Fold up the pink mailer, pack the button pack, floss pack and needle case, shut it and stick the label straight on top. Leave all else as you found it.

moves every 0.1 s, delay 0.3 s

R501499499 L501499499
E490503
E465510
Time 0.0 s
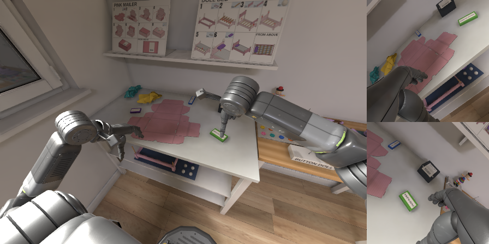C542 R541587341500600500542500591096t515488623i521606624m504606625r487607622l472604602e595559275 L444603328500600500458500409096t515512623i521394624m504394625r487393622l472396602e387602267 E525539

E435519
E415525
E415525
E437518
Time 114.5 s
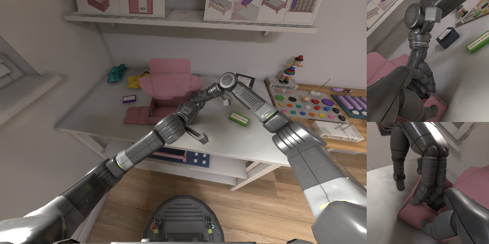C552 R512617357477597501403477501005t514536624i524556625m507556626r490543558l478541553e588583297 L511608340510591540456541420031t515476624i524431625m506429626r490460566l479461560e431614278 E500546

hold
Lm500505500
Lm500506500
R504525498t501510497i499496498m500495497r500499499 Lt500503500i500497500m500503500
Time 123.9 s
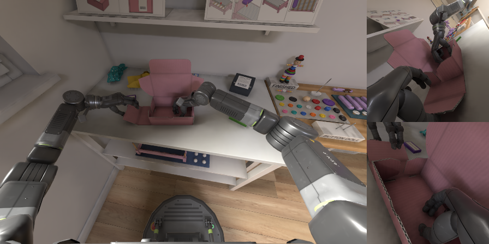C553 R495623357481598488443499582023t517530623i524570626m507567622r490541565l479539558e583581299 L435615358548586518420552471061t515492624i524416625m506416626r490460566l479461560e391594270 E500546

L533475501497500508500
L535471501
L538473500t501497500
L540477500
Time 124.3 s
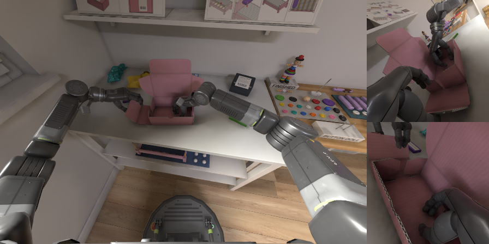C553 R495623357481598488443499582024t517530623i524570626m507567622r490541565l479539558e584581299 L442609358537592514414540469061t514492624i524416625m506416626r490460566l479461560e391590273 E500546

L542485500t501496500
L543490501t502496500
L541497500
L535502500e513502509
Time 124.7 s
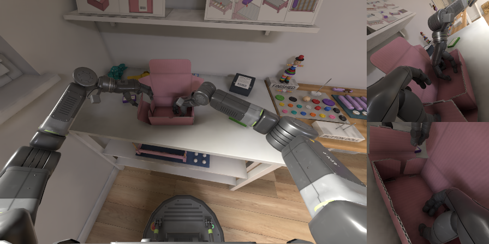C553 R495623357481598488443499582023t517530623i524570626m507567622r490541565l479539558e583581299 L457598358535593513413537468061t514492624i524416625m506416626r490460566l479461560e394588279 E500546

L528507500
L519506500500501500500
L498492499500507500500t501499500
L475477498500513500500
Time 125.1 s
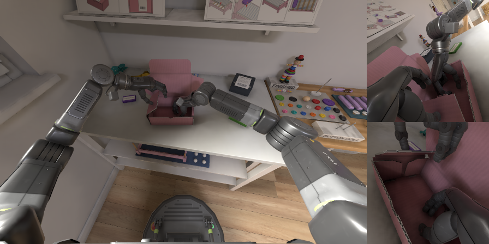C553 R495623357481597488443499582023t517530623i524570626m507567622r490541565l479539558e583581299 L473596358535593513413537468058t515489624i524416625m506416626r490460566l479461560e400588284 E500546

L456476493500511501500
L448485488499505503500
L443494490499501503500t500501500
L443500496499500503500t499501500
